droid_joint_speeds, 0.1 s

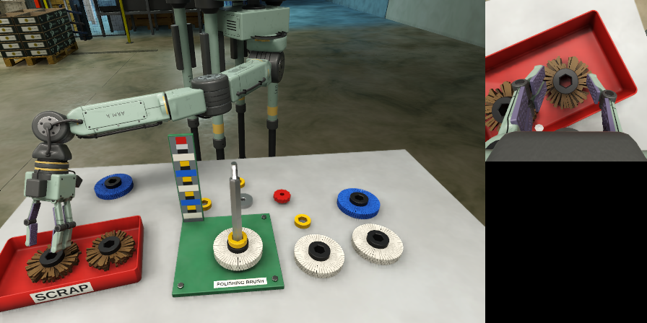R joints 56 94 96 51 113 72 115, 420 -769 74, 37 -39 -84, -73 -69 0, 63. Torso joints 616. Base. Camera 1049 -675 563, -69 47 -54, 58 82 -3

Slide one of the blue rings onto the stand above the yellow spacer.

[-0.19, 0.39, -0.13, 0.51, -0.20, 0.40, -0.15, 0.47, -0.080, 0.000, 0.000, 0.00]
